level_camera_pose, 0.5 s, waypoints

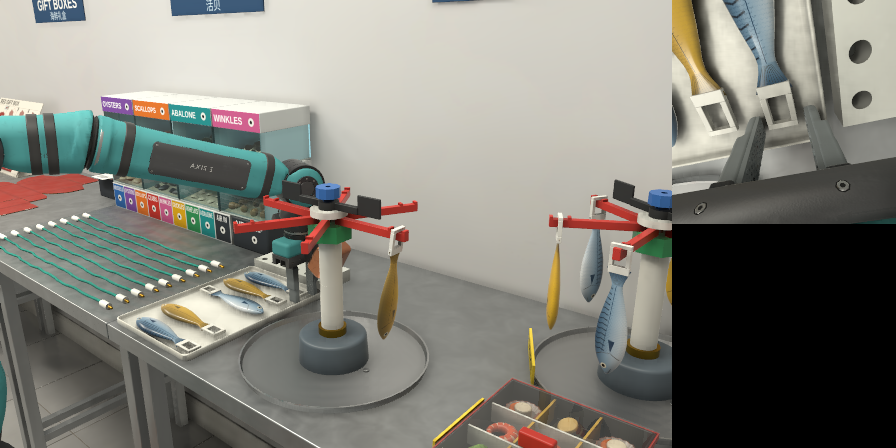R -80 510 1137, 0 100 0, 68 0 74, 37. Base. Camera 528, -1 31 95, 100 3 0
R480627534500600500568500574037 B500500500

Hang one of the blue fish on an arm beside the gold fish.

R480628534500600500568500574031
